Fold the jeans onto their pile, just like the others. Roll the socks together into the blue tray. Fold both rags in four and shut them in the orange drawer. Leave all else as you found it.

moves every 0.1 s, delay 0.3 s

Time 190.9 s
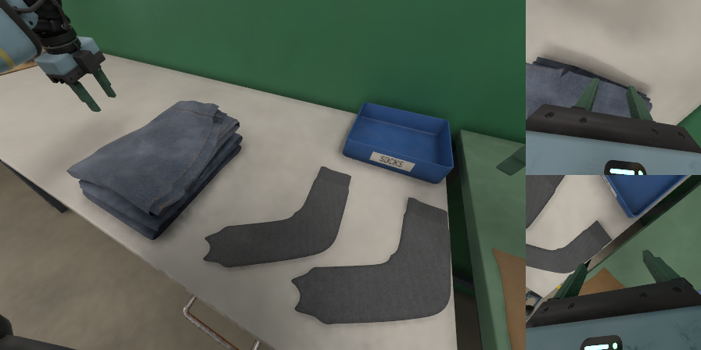C544 R603553323502599513580490559097e632524248 L403562381503599516526484595050e390529299 E510545

R498510501499497500500 L535500465497511501500
R497510501499497500497 L534500464497511501500
R497510501499497500500 L534500465497511501500
R497510502498497500497 L534500466497511500500
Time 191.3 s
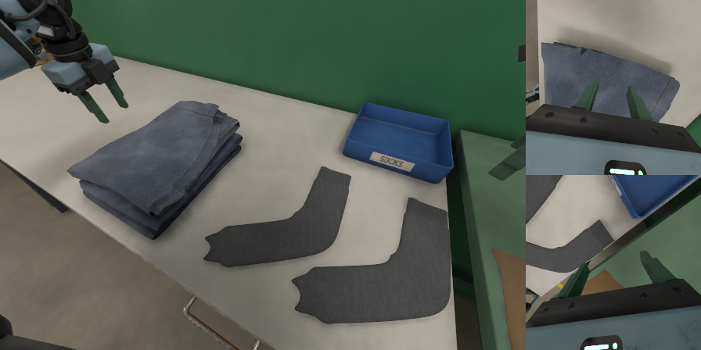C544 R602558323501599511578492562091e632526249 L417562367503599513540487591050e383531294 E510545

R498509502498497500500 L535500467498511500500e499498499
R498509501499497501500 L534500467498511501503e502496501
R497510501499497501500 L534500468497511501500e504497503
R497511501498497500495 L534500469497511501497e507499506
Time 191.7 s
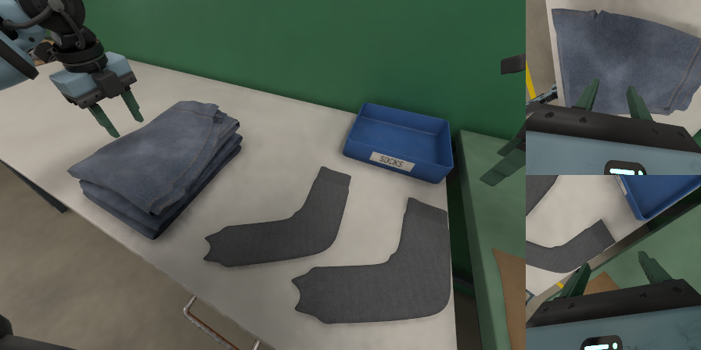C544 R601562324500600509575494566085e632528251 L431562352503599510554490583050e381531293 E510545

R497509502499497500500 L534500470497511501500e509496507
R498510501499498500497 L533501470497510501500
R498510500499498501500 L533500471498510501500
R498509501499497501497 L532499471498511501500
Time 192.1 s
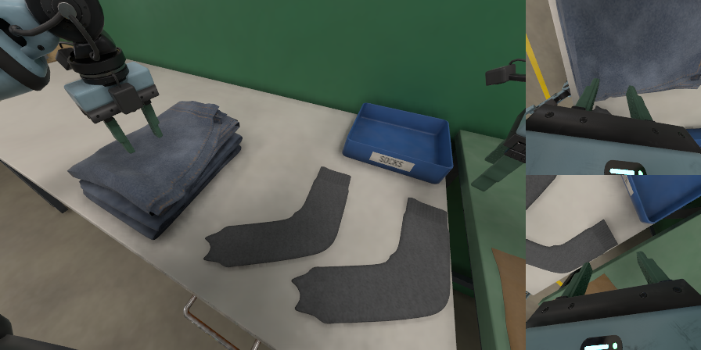C544 R600566325499600507572496569080e631529252 L446562339502600506567494574049e384530295 E510545

R498509501498497500500 L532500472497511501500
R497510501498497500497 L532500474497511501503
R497510502499497500500 L532500475498511501500
R498510502499497500497 L532501475499510500496
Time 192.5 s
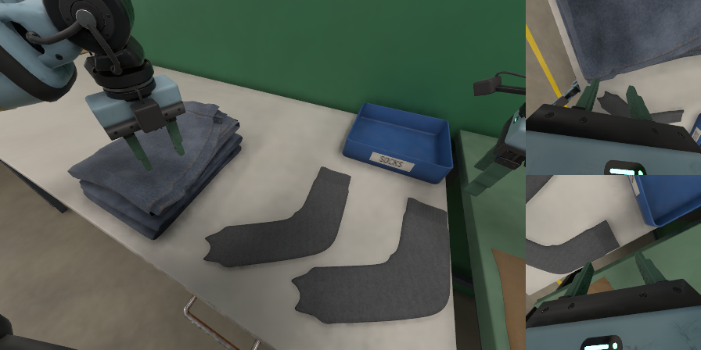C544 R599570325498600505569498572074e631531253 L460562327501600502578498562049e390528299 E510545

R498509501499497501500 L532502476499509499500e521494510
R497509501499497501497 L532504476499509499500
R497510501499497500500 L532506477500509499500
R498510501498497500497 L531508477500508498500
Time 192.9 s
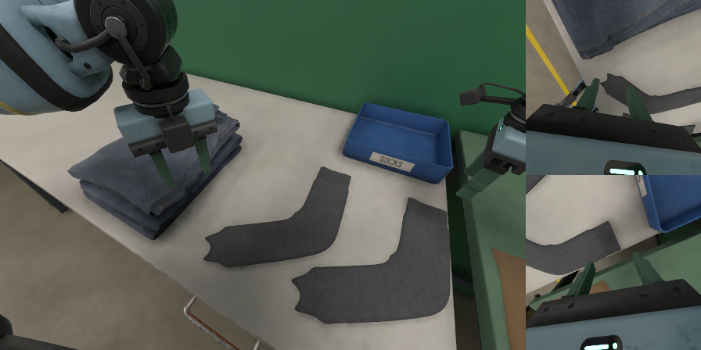C544 R598574326498600503566500575068e630532254 L473563316500600500587499550048e400526304 E510545

R498510501498497500500 L531511478500508498500
R497509502499497500497 L531513478500509499500
R498510502499497501500e499500501 L530515478500509499500
R498510501499497501500 L530517479500509498500
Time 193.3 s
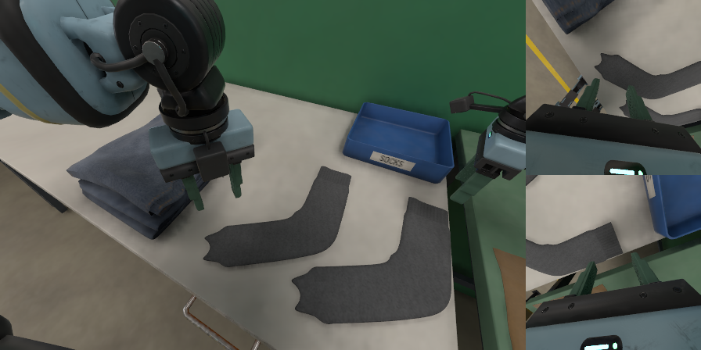C544 R597578326498600500562502578062e630534256 L487566306502600500592498539048e411526309 E510545

R498509501499497500500 L530519479500509498500
R497510501498497500495 L529520479501508498500
R497510501 L529521480501508498500
R497510501499498500497 L529521481500509499500
